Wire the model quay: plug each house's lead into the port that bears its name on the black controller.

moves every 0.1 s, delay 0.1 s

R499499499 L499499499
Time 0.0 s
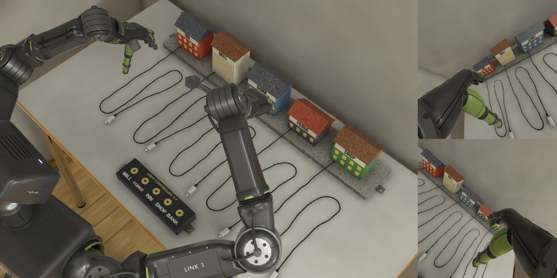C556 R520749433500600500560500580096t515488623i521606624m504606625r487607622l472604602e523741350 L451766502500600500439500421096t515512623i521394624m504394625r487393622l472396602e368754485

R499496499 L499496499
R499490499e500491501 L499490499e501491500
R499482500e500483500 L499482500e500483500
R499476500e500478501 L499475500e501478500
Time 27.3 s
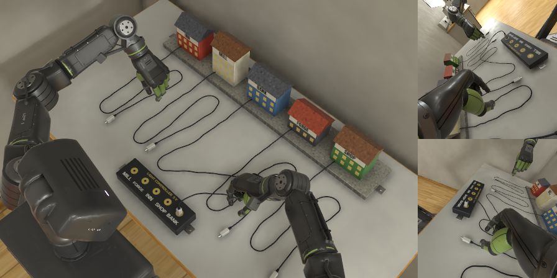C556 R516807407474595481438499578011t515528624i515566626m506544574r490540566l478539560e555752325 L458796493503600502429500571010t515471624i515435626m506457574r490460566l478461560e387758463

R498510495495501504500
R498506496
hold
hold
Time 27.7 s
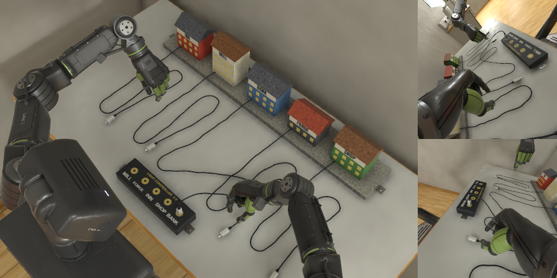C556 R515812405467591474439500579011t515528624i515566626m506544574r490540566l478539560e554754326 L458796493503600502429500571010t515471624i515435626m506457574r490460566l478461560e387758463

hold
R497507496
R494515493500500501500
R491520491
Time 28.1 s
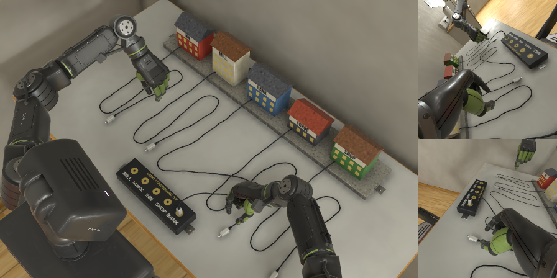C556 R514814404467591474439500579011t515528624i515566626m506544574r490540566l478539560e554755326 L458796493503600502429500571010t515471624i515435626m506457574r490460566l478461560e387758463

R491521491
R492519492
R495515495
R497510496
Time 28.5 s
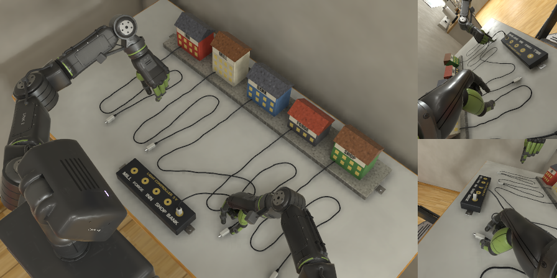C556 R511823401466591474439500579011t515528624i515566626m506544574r490540566l478539560e554760324 L458796493503600502429500571010t515471624i515435626m506457574r490460566l478461560e387758463

R498506498e499501503
R499504498
R499502499
hold
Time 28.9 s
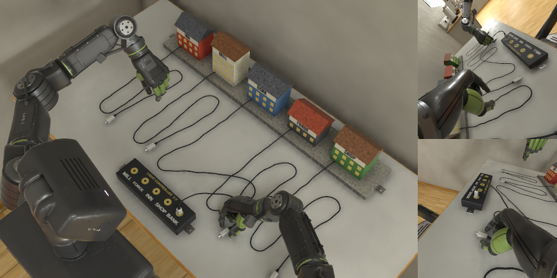C556 R510826401466591474439500579011t515528624i515566626m506544574r490540566l478539560e553761325 L458796493503600502429500571010t515471624i515435626m506457574r490460566l478461560e387758463

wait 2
R501499498t500502500i500496499
R502499497t501506499i501492498m500500499r500500498l501500498
Rt500504500i500495500m500500501r500500501l501500500
R500499498t500503501i500498501m500500501r500500501
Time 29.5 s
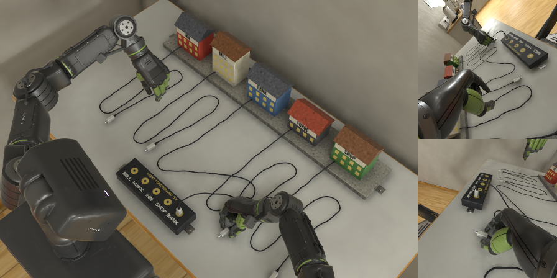C556 R511826401466591474439500579007t515531624i515562625m506544574r490540565l478539559e553761324 L458796493503600502429500571010t515471624i515435626m506457574r490460566l478461560e387758463

Rt500502501i500498501r500500501l500500501
Rt500504500i501495500
Rt500506500i501494500
Rt500505498i500496498
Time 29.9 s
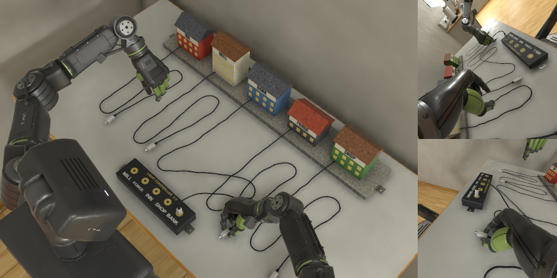C556 R511826400466591474439500579003t515534625i516559626m506544574r490540566l479539560e553761324 L458796493503600502429500571010t515471624i515435626m506457574r490460566l478461560e387758463

Rt501510496i501491496m500500497r500500498l500500498
Rt501515494i502486494r500500497l501500497
Rm500500497r500500497
R500498499m500500497r500500497l501501497
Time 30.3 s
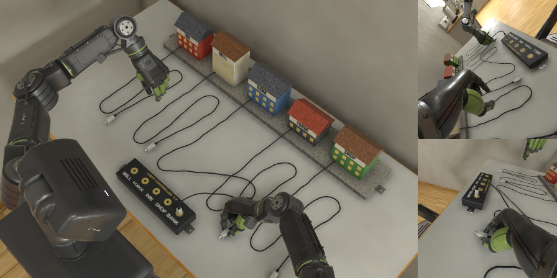C556 R511826400466591474439500579001t515535624i516558625m506544572r490540564l479539558e553761324 L458796493503600502429500571010t515471624i515435626m506457574r490460566l478461560e387758463

R499492499t502514496m500500497r500500497
R499484500501500499500m500500497r500500497l500500498
R496476501505500495500m500500497r500500497l500500498
R492471503508499492500
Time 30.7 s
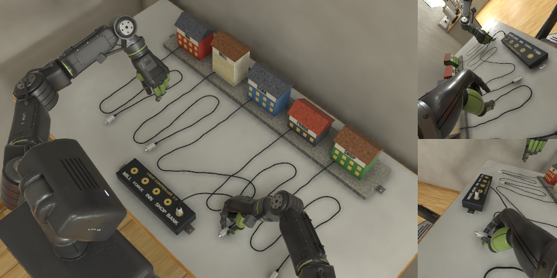C556 R510823401467591475439500579001t515535624i516558625m506544569r490540561l479540555e554760324 L458796493503600502429500571010t515471624i515435626m506457574r490460566l478461560e387758463

R487468506510498489500m500500497r500501497l500501498e505474499
R482468510512498488500e503472506
R477470513513498488500m500500497l500501498
R473474514512499487500
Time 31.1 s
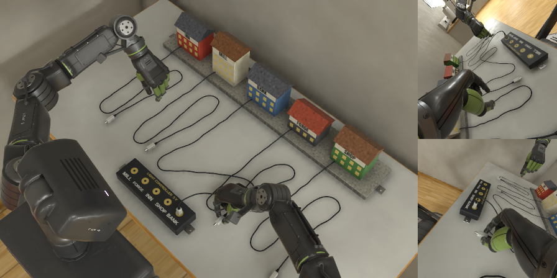C556 R505811404482598488437498578001t515536624i516558625m506544566r490541558l478541553e556749323 L458796492503600502429500571010t515471624i515435626m506457574r490460566l478461560e387758463

R471477516512499487500m500501498r500501499l500501499
R470480517513498487500
R468482519513498487500
R467485519513498487500r499502499
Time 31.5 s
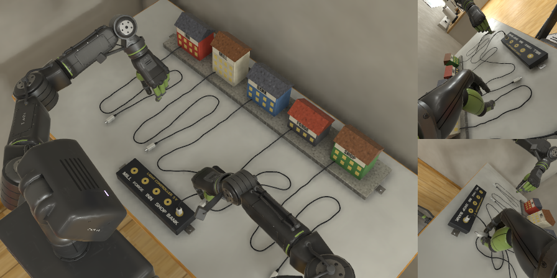C556 R494801412502600506434497575001t515536624i516558625m506545563r490542556l478542551e554739332 L458796493503600502429500571010t515471624i515435626m506457574r490460566l478461560e387758463

R466488519513498488500
R466491518513499488500e480499538
R467494517513499487500
R467496517513498487500
